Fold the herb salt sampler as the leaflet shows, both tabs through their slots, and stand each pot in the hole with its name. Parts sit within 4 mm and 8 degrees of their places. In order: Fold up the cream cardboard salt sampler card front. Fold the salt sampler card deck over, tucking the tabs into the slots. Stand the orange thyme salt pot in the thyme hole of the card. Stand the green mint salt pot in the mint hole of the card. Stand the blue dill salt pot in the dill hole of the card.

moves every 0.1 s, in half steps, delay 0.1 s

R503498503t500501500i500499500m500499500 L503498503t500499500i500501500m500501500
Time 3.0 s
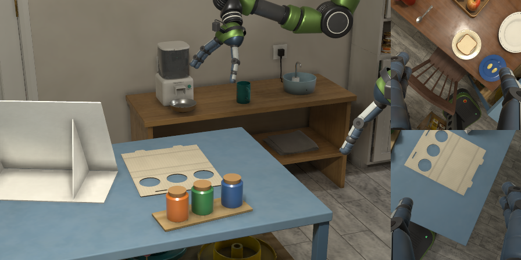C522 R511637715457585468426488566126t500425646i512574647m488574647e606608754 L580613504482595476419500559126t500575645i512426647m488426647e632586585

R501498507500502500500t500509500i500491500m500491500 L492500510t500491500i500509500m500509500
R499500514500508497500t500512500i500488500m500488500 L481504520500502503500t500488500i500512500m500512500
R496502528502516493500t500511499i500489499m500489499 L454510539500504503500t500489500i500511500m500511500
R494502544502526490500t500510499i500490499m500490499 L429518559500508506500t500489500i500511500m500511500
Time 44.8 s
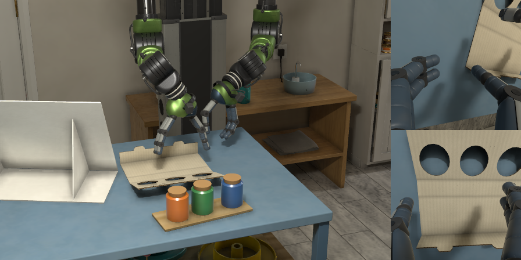C522 R490679667503595469409490460126t500425646i512574647m488574646e460631762 L515683708482591463416466457046t500532646i512468647m488468647e560635820

R544490379478492496500 L550504511512496457500
R544494382479492498500 L552504512512498457500
R542500386485494498500 L550504514512498457500
R540508396489496497500 L548504514510496458500
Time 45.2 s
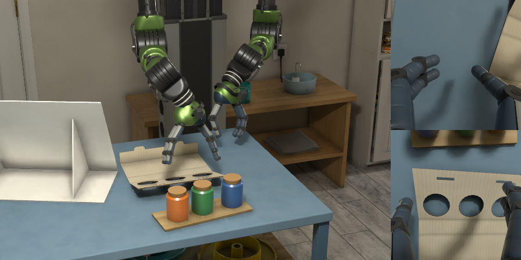C522 R496678649506591460410487458126t500425646i512574647m488574646e462627751 L523684709502595468412487455046t500532646i512468647m488468647e559635819

R531512415493498498500 L538502512507496466500
R523512439 L529502508507498475500
R513506464
hold
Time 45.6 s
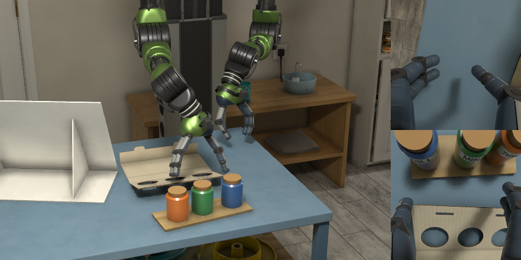C522 R501680635507590457411486457126t500425646i512574647m488574646e466619737 L529684710520594472412505453046t500532646i512468647m488468647e559635817

L503498503500500497500
hold
hold
L500500503
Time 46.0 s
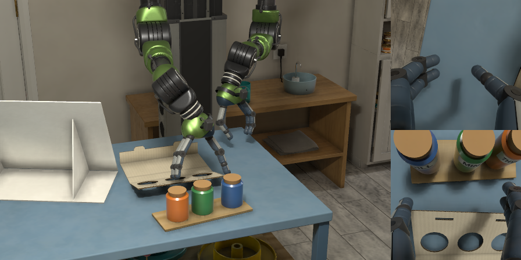C522 R501680634507590457411486457126t500425646i512574647m488574646e466617735 L530684710522594473412507453046t500532646i512468647m488468647e558635817

hold
L500500503
hold
L501500504
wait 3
L500498503t500501500
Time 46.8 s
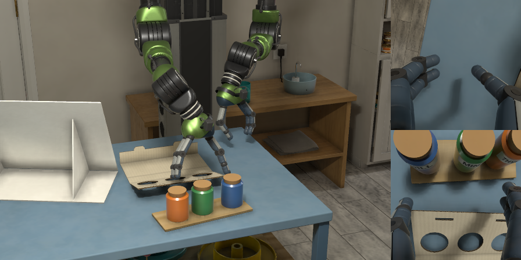C522 R501680634507590457411486457126t500425646i512574647m488574646e466617735 L530685711522594473412507453046t500532646i512468647m488468647e558635817

Lt500511502i500489502m500489502
Lt500535500i500465500m500468500
Lt500556489i500450492m500449492
Lt500554482i500443480m500445482
Lt500538481m500459481
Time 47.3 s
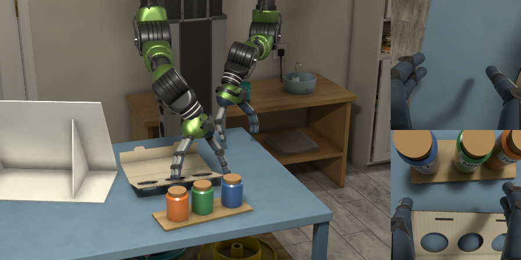C522 R501680634507590457411486457126t500425646i512574647m488574646e466617735 L530684711522594473412507453110t500565646i512438648m488439647e558635817

Li500478487
Lt500507494
hold
R500500503 L500500500
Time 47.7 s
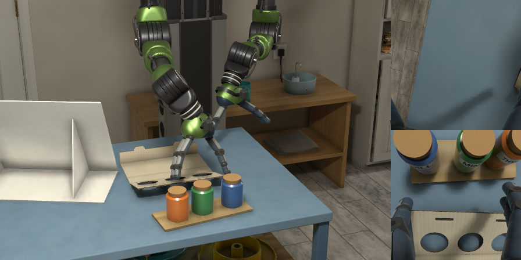C522 R501680634507590457411486457126t500425646i512574647m488574646e466617735 L530684711522594473412507453126t500603627i512397629m488399629e558635817

R499510499 L494508497
R495522494 L486520488
R492536488 L474536478
R491544487 L466550472
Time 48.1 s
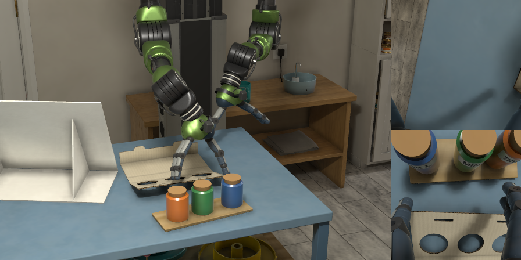C522 R501682633507590457411486457126t500425646i512574647m488574646e466616734 L529686710522594473412507453126t500603627i512397629m488398629e558635816

R491544487 L466556472
R491538490 L473556479
R495524494 L485552489
R497512500 L497546500
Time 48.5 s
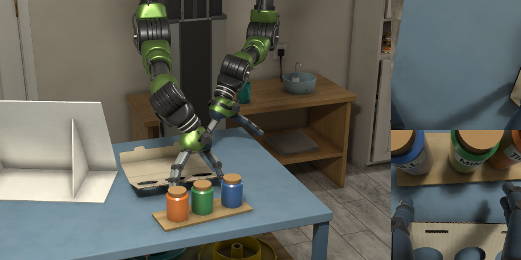C522 R499689631507590457411486457126t500425646i512574647m488574646e466613730 L524694705522594473412508453126t500602627i512397629m488398629e556634810

R497504511 L505538506
R495500521 L509534510
R492482529 L509532510
R489460532
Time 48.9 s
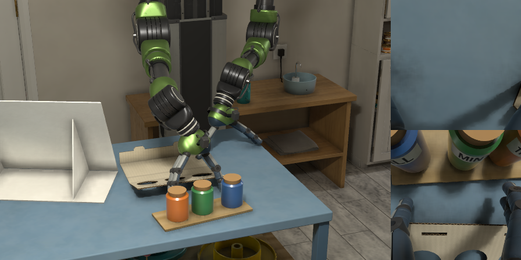C522 R499691632507590456411486457126t500425646i512574647m488574646e466613730 L523699705520594471412504453126t500604626i512397629m488398629e556634810

R487444539 Lt500498502
R484438547
R482438554504498502500 Lt500496503
R482442560506498503500t500498499 Lt500495504
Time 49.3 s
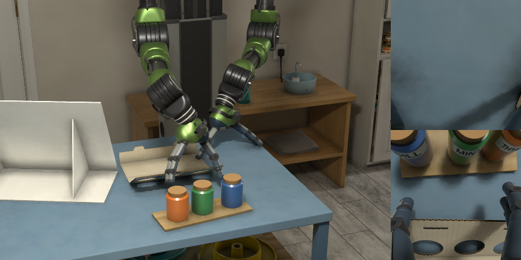C522 R497683636507590456410486458126t500426646i512574647m488574646e464619738 L524700705518594470412502453126t500606624i512397629m488398628e556634811

R480450564507498505500
R478458568507498505500 Lt500495504
R475466574507498505500t500498499
R475474577507498505500t500498499 Lt500495504
